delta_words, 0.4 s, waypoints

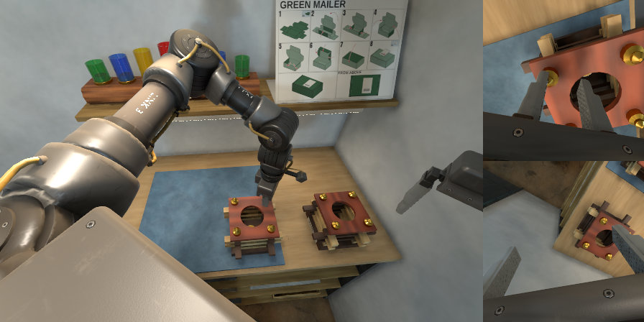R 319 293 137, 0 100 0, -73 0 68, 110. L 88 563 373, 0 100 0, -42 0 -91, 36. Base. Head 32 46. Camera 761, 0 72 70, 100 0 0

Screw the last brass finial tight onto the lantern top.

R right 0 L left 2 up 1 away 20 ccw 10 B500500500
